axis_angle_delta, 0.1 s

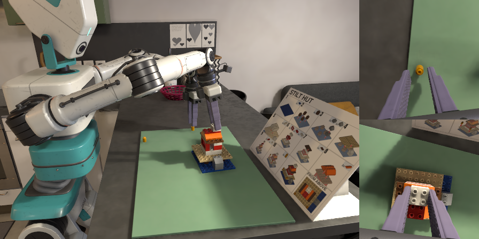R 592 -31 1051, 21 2 -98, 8 -100 0, 30. L 552 248 951, 1 1 -100, 24 -97 -1, 31. Base. Camera 353 -867 1415, 11 92 -37, 99 -13 -2

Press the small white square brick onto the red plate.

right position: -0.1 0.1 -0.1; gripper: 4.4
left position: 0.2 0.0 -1.6; rotation: -0.79 0.62 -0.01 0.5
